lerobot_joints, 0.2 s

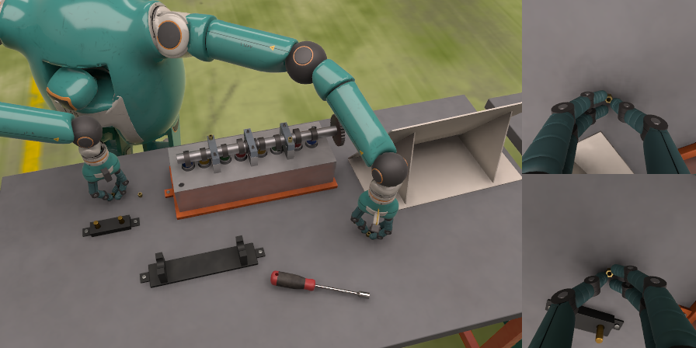R joints 109 19 -98 107 90 -64 -24, 297 75 18, 1 0 -100, -70 72 -1, 2, tips 0 -10 146, 12 11 147, -12 7 147. L joints 46 93 -67 48 -62 69 -138, 331 741 17, 0 0 -100, -20 -98 0, 3, tips 0 10 146, 12 -11 147, -12 -8 147. Torso joints 472. Base. Camera 955 556 991, -62 -8 -78, -12 99 -1
{"right_j1.pos": 109.1, "right_j2.pos": 18.9, "right_j3.pos": -98.0, "right_j4.pos": 107.3, "right_j5.pos": 90.2, "right_j6.pos": -64.5, "right_j7.pos": -24.5, "right_grip.pos": 2, "right_thumb_x.pos": 0.0, "right_thumb_y.pos": -10.2, "right_thumb_z.pos": 146.4, "right_index_x.pos": 11.5, "right_index_y.pos": 10.7, "right_index_z.pos": 147.3, "right_middle_x.pos": -11.5, "right_middle_y.pos": 7.5, "right_middle_z.pos": 146.7, "left_j1.pos": 46.5, "left_j2.pos": 92.9, "left_j3.pos": -66.9, "left_j4.pos": 48.4, "left_j5.pos": -62.5, "left_j6.pos": 69.4, "left_j7.pos": -138.1, "left_grip.pos": 2, "left_thumb_x.pos": 0.0, "left_thumb_y.pos": 10.4, "left_thumb_z.pos": 146.0, "left_index_x.pos": 11.5, "left_index_y.pos": -10.7, "left_index_z.pos": 147.2, "left_middle_x.pos": -11.5, "left_middle_y.pos": -7.9, "left_middle_z.pos": 146.6, "t1.pos": 472.3, "forward.pos": 0.0, "left.pos": 0.0, "turn_left.pos": 0.0}

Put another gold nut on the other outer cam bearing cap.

{"right_j1.pos": 109.0, "right_j2.pos": 18.7, "right_j3.pos": -98.0, "right_j4.pos": 107.2, "right_j5.pos": 90.2, "right_j6.pos": -64.4, "right_j7.pos": -24.6, "right_grip.pos": 0, "right_thumb_x.pos": 0.0, "right_thumb_y.pos": -7.4, "right_thumb_z.pos": 144.8, "right_index_x.pos": 11.5, "right_index_y.pos": 8.3, "right_index_z.pos": 145.8, "right_middle_x.pos": -11.5, "right_middle_y.pos": 7.0, "right_middle_z.pos": 146.2, "left_j1.pos": 46.4, "left_j2.pos": 92.6, "left_j3.pos": -66.9, "left_j4.pos": 48.1, "left_j5.pos": -62.5, "left_j6.pos": 69.3, "left_j7.pos": -138.3, "left_grip.pos": 0, "left_thumb_x.pos": 0.0, "left_thumb_y.pos": 8.5, "left_thumb_z.pos": 144.9, "left_index_x.pos": 11.5, "left_index_y.pos": -8.2, "left_index_z.pos": 146.1, "left_middle_x.pos": -11.5, "left_middle_y.pos": -7.6, "left_middle_z.pos": 146.5, "t1.pos": 471.8, "forward.pos": -0.1, "left.pos": 0.1, "turn_left.pos": 0.0}
